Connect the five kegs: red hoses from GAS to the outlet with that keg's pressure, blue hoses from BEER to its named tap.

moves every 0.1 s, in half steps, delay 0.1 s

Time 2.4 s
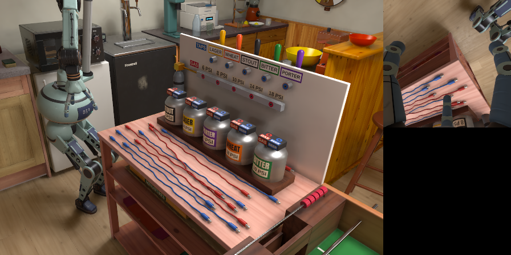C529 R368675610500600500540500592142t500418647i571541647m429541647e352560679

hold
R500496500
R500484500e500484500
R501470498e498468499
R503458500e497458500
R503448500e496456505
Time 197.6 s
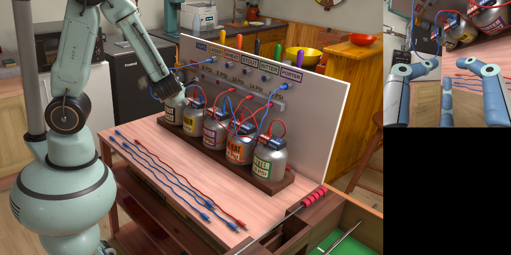C529 R487628545506549587494587451035t500474646i522513646m478513647e433525487

R439566548496476499500
R444566552494476498500
R448568556494476498500
R450570557494476498500
R454572558495476496500
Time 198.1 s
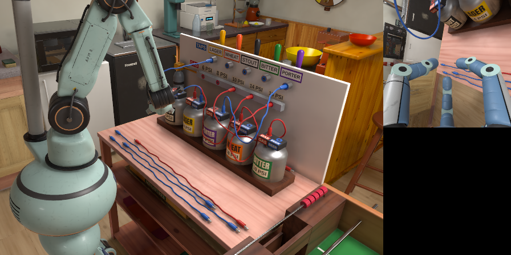C529 R468649561485554583508584446035t500474646i522513646m478513647e449533499

R457570558497478497500
R457572555494478498500
R457574555494478498500
R457574555495476496500
R461576553495478496500
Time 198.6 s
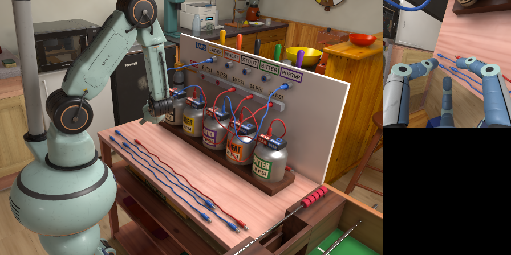C529 R457667575471558576521581446035t500474646i522513646m478513647e459544515

R461578553494478498500
R462580552494478498500
R465582549495476496500
R467582546497478497500
R475576536497482497500
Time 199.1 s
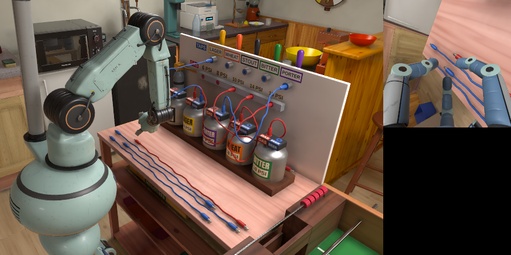C529 R446690589456562565535578449035t500474646i522513646m478513647e464562535

R484564526497486497500
R490546515498492499500
R494532511498496499500
R499516504
R500506500
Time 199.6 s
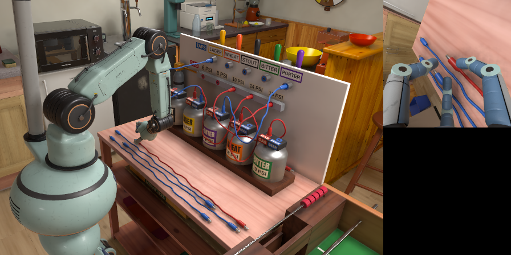C529 R442704594451564559541577451035t500474646i522513646m478513647e465576545

hold
hold
R491514508500498500500t500504500i496498500m504497500
R483528517
R487530513t500504500i496498500
R495526503t500503499i496497498m505497498
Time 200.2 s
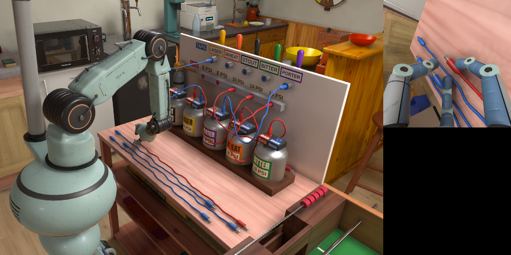C529 R440708596450564559542577451028t500478646i519511646m481511647e464582548

R500522500500500500500t500510496i488493494m513493494
R500520500t500503499i496498499m504498498
R502514501t500506498i492496497m509498497
Rt500495503i504504503m495507504
Ri505506503m494508504
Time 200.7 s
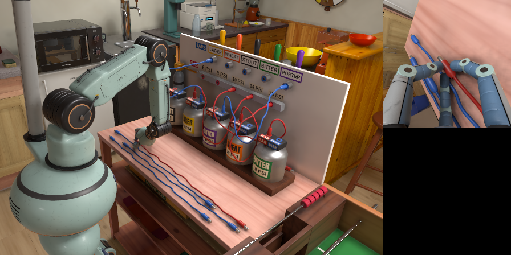C529 R440712596450564558541577451014t500484644i514506644m486502643e465585549

Ri505507504m493510505
Rt500504501i504506503m496510504
Rt500505500i503505502m497508503
Rt500506500i503504502m498507503
Rt500503498i496500500m504504501
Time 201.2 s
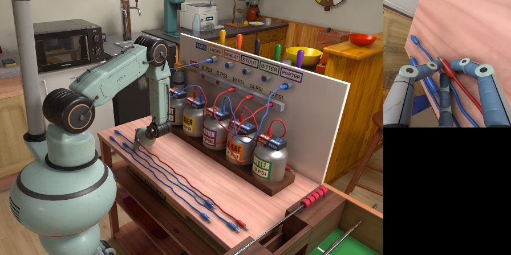C529 R440712596450564559542577451016t500484647i515506645m485503644e465585549

Rt500508496i489496496m511500497
Rt500513492i482493491m517496492
Rt500513493i482493490m518496491
Rm517497492
R499506502
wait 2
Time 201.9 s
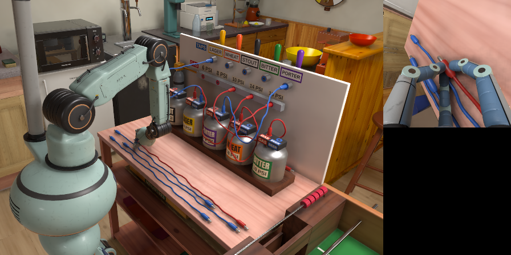C529 R440712596450564559541577451010t500488645i513504645m487501643e465585549

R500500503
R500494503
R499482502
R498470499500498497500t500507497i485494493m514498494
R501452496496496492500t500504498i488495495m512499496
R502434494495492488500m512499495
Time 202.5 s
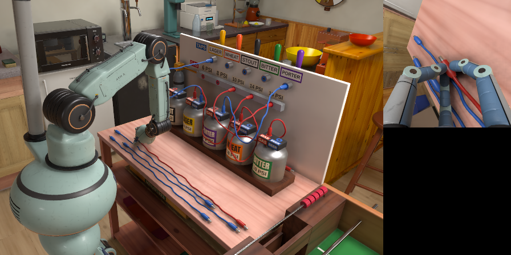C529 R440707596451565558543576451009t500491644i513506645m487502644e463577547

R503416490493488481500
R506402487489486473500i489497494m512498494
R510396482489484470500
R514398477489482470500t500503498i487496493m513497493
R516400474489482470500t500504498i486496492m515496492
